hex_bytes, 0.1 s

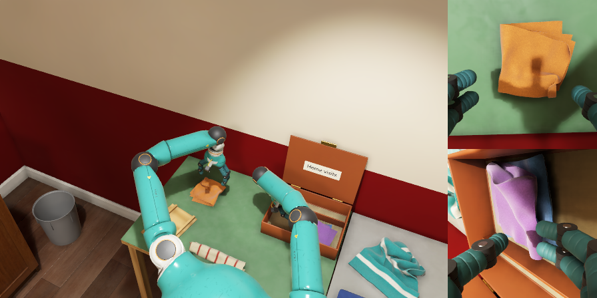R 305 1260 1015, 67 69 -27, -63 72 29, 26, tips 0 -22 145, 12 21 146, -12 21 146. L -40 1213 1188, -7 100 5, -90 -9 43, 92, tips 0 57 146, 12 -52 147, -12 -51 147. Base. Camera 1336, 0 66 75, 100 0 0

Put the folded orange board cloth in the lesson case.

800800800800800800CAE8008008008008008008008008007FA7E482D7CE7FC7FC6588007DE7FF8008267FF8008287FF800800800
